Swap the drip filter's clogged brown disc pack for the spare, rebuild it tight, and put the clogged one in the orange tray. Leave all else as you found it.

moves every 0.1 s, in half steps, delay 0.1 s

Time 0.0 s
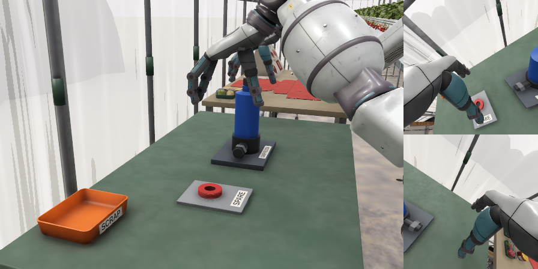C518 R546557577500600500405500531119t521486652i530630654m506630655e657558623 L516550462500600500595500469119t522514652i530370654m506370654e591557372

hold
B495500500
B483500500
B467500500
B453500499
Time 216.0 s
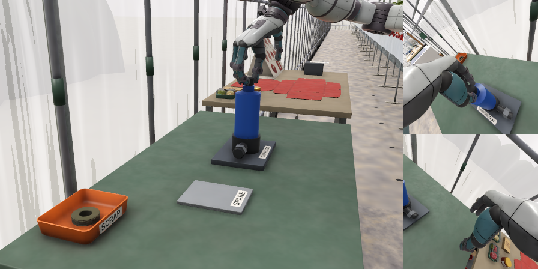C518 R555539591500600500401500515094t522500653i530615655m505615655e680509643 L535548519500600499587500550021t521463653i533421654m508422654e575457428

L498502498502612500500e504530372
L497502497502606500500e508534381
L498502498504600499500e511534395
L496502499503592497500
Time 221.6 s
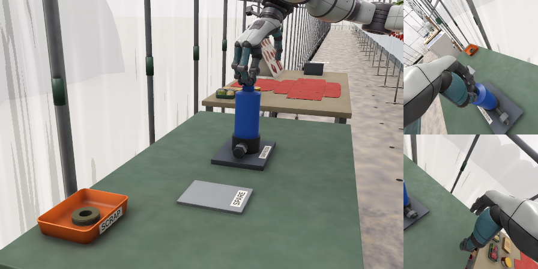C518 R555539591500600500401500515094t522500653i530615655m505615655e680509643 L535548518501600500570500572021t523463653i534422654m509422654e575458435

L498500498502614500500
L496500499502614500500
L498500498502610500500e507534377
L498502498504602499500e512534389
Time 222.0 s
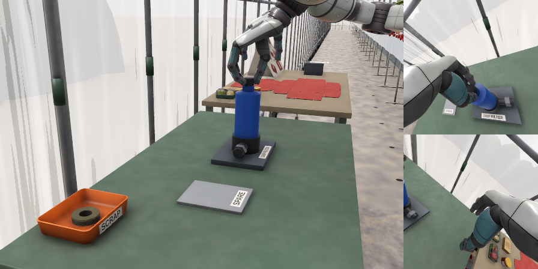C518 R555539591500600500401500515094t522500653i530615655m505615655e680509643 L535548518500600498600500498021t523463653i534422654m509422654e574462411

L498502498504596499500
L498500498504586499500e510534426
L496500501504576499500
L498500500503570497500
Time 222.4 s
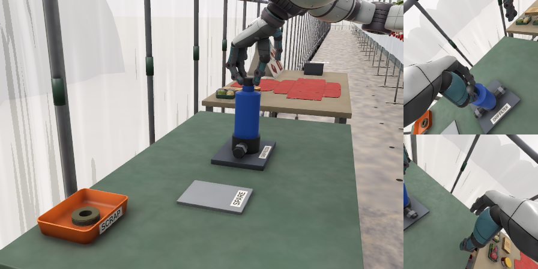C518 R555539591500600500401500515094t522500653i530615655m505615655e680509643 L535548518500600499578500437021t523463653i534422654m509423654e576469392

L498500502502568498500
L498500502502566498500e494540483
L500500502502564500500
L500500502502562498500t501459482i497518493m499519491
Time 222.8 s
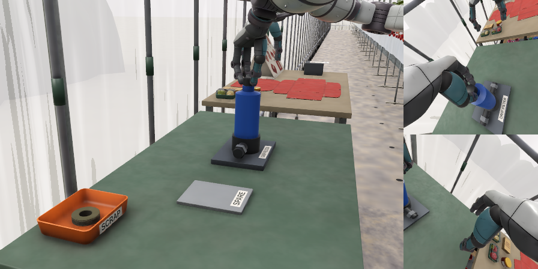C518 R555539591500600500401500515094t522500653i530615655m505615655e680509643 L535548518500600499539499408021t524463653i534422654m509423654e576476386

L500500502502562498500e484552510
L500500502502564498500
L501500504502564498500
L503500503500564498500e480542539
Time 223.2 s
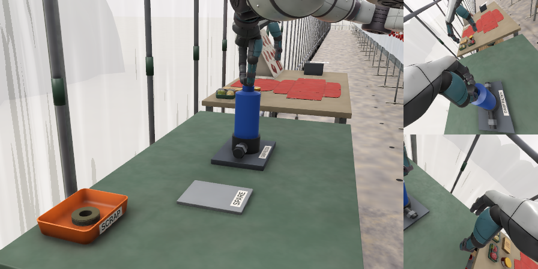C518 R555539591500600500401500515094t522500653i530615655m505615655e680508643 L535548518499600500495500400020t526463653i534421654m509423654e573487387

L505498503500556498500t497460482m499517492
L505498503500540498500
L505498503500528500500
L506498501498524500500t493460483i497520493
